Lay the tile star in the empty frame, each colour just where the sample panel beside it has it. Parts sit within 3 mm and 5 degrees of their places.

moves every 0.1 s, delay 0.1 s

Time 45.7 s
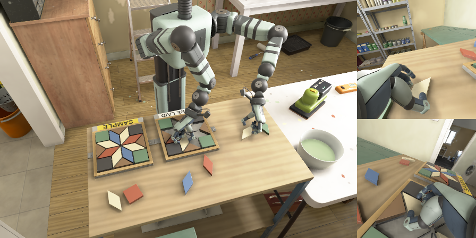C547 R500712413514584447403501476023t513514591i514563592m505537556r492535550e498615456 L570712430447579470450500586027t513488591i513433591m505463562r492466555e612652527

Rr500499503
Ri499503500r500500502
Ri499502499
R499495498i499502499
R499488495
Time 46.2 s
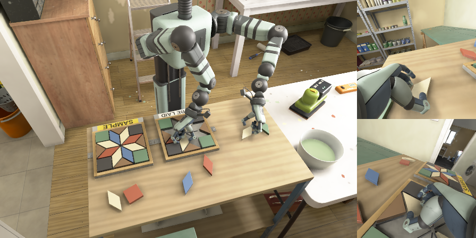C547 R500711413514584447403501475027t513512591i513567591m505536560r492534553e497614456 L570712430447579470450500586027t513488591i513433591m505463562r492466555e612652527

R500483486499501500500m500500501r500500501
R501483473498501499500i500499500m500500502r500500502
R502487462497501499500
R502491457497501499500
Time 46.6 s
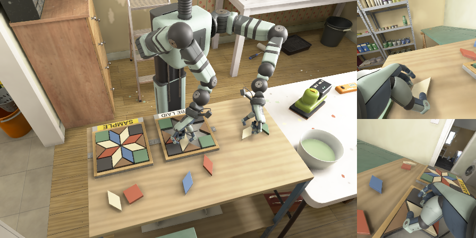C547 R501705404514583446403501477027t513512591i513567591m505536561r492534554e494612456 L570712430447579470450500586027t513488591i513433591m505463562r492466555e612652527

R503496456497501499500m500500501
R502500455497502499500
R502503456497502500500
R502507457497501500500
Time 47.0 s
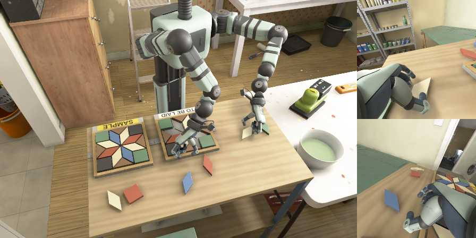C547 R502704384513580442402501479027t513512591i513567591m505536562r492534555e495620451 L570712430447579470450500586027t513488591i513433591m505463562r492466555e612652527

R502512463497500499500
R501516474497501499500
R501513486497501499500
R500506496
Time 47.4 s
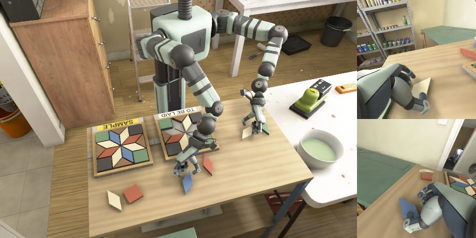C547 R502710369513578439402501481027t513512591i513567591m505536562r492534555e498631447 L570712430447579470450500586027t513488591i513433591m505463562r492466555e612651527

hold
R499499502
hold
hold
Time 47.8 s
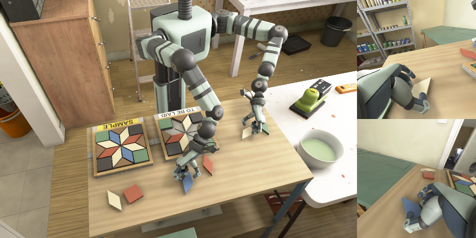C547 R503710368513577438402501481027t513512591i513567591m505536562r492534555e498632447 L570712430447579470450500586027t513488591i513433591m505463562r492466555e612651527

R500507500500499500500
R500513500500498500500
R499512500
R499507501t500502500i500498500
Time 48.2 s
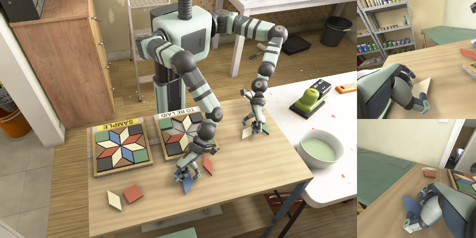C547 R503714368514578438402501479027t513512591i513567591m505536562r492534555e498635446 L570712430447579470450500586027t513488591i513433591m505463562r492466555e612651527

R499503501t501505500i501495500
R499501501
R499500501t500503500i500495500
Rt500501500i500498500
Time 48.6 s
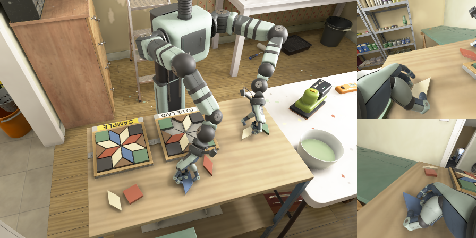C547 R503716368514577438402501479021t514516591i514562591m505536562r492534555e498636446 L570712430447579470450500586027t513488591i513433591m505463562r492466555e612651527

Rt499499499
Rt500502499i501497499m500500498r500500498
Rm500500497
R500498502t500504499i500496499r500500498
R500491504501498500500i500495499m500500497r500500498
